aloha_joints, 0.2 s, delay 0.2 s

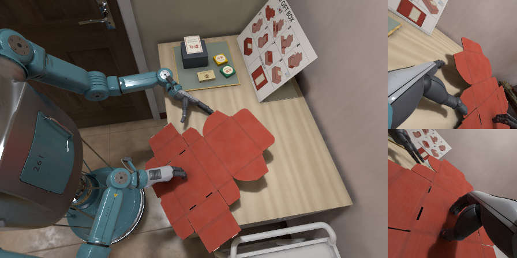R joints 41 22 -82 103 -22 -72 83, 473 -29 839, 40 4 -91, 91 10 40, 52, tips 15 14 125, 21 80 126, 4 81 125. L joints 27 13 8 62 80 -65 11, 559 198 874, 2 -98 -20, -95 -8 29, 96, tips 15 -3 124, 27 -143 97, 4 -153 102. Torso joints 345. Base. Camera 527 -261 1704, 4 45 -89, 100 -7 1
[0.463, 0.232, 0.147, 1.079, 1.393, -1.126, 0.185, 1.00, 0.015, -0.003, 0.124, 0.027, -0.143, 0.097, 0.004, -0.153, 0.102, 0.718, 0.392, -1.424, 1.791, -0.380, -1.264, 1.454, 0.54, 0.015, 0.014, 0.125, 0.021, 0.080, 0.126, 0.004, 0.081, 0.125, 0.345, 0.000, 0.000, 0.000]

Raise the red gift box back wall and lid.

[0.528, 0.189, 0.032, 1.024, 1.385, -1.015, 0.209, 1.00, 0.015, -0.003, 0.125, 0.027, -0.143, 0.097, 0.004, -0.153, 0.102, 0.711, 0.383, -1.428, 1.747, -0.391, -1.237, 1.475, 0.50, 0.020, 0.017, 0.125, 0.021, 0.081, 0.126, 0.004, 0.079, 0.126, 0.345, 0.000, 0.000, 0.000]
